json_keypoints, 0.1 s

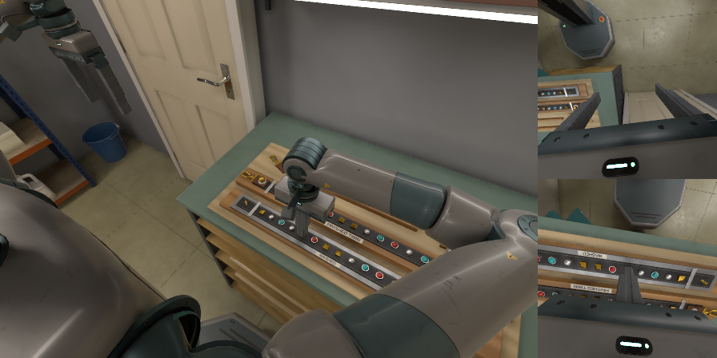R 444 -137 59, 0 1 -100, 7 100 1, 0. L 401 398 335, 0 0 -100, 0 100 0, 128. Base. Camera 118 -285 666, 54 39 -74, 51 -86 -8
{"right": {"points": [443.4, -137.7, 178.7, 442.9, -147.0, 58.7, 444.3, -127.0, 58.8]}, "left": {"points": [400.7, 398.3, 454.8, 400.6, 471.9, 334.5, 400.4, 323.9, 335.1]}, "base": [0.0, 0.0, 0.000]}

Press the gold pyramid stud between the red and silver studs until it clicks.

{"right": {"points": [443.8, -137.9, 160.8, 443.0, -147.7, 40.8, 444.4, -127.7, 40.8]}, "left": {"points": [401.4, 398.8, 453.6, 401.2, 472.3, 333.3, 401.0, 324.3, 333.9]}}
